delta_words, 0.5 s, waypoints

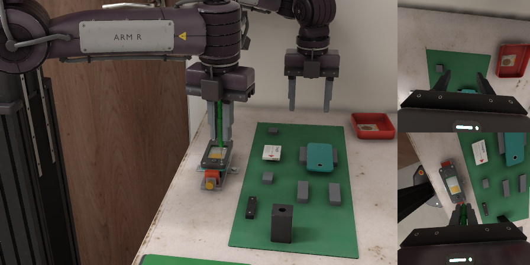R 25 393 834, 0 100 0, 91 0 -42, 13. L 224 431 1039, 0 100 0, 98 0 -20, 62. Base. Camera 496, -2 42 91, 100 4 0

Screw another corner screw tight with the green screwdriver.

R down 2 ccw 3 close 13 L right 0 tipaway 0 B500500500
